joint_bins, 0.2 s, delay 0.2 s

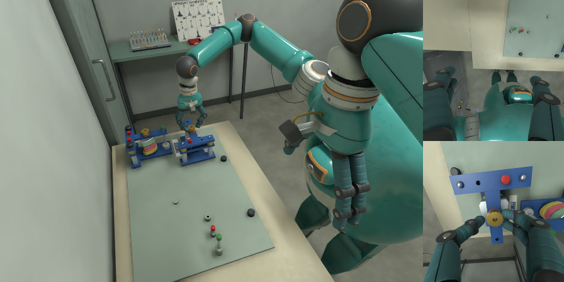R joints 111 99 -97 111 103 -78 34, 429 -396 137, 0 0 -100, 100 -3 0, 29, tips 0 -24 145, 12 22 146, -12 23 146. L joints 128 66 -54 106 -51 115 -7, 342 146 406, 0 0 -100, 0 -100 0, 126, tips 0 75 145, 12 -74 147, -12 -74 147. Torso joints 443. Base. Camera 565 336 707, -21 -72 -66, -95 30 -2

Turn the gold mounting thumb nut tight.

134 127 121 127 128 129 39 62 128 128 128 128 128 128 128 128 128 128 128 128 128 128 128 128 255 128 128 128 128 128 128 128 128 128 128 128 128 128
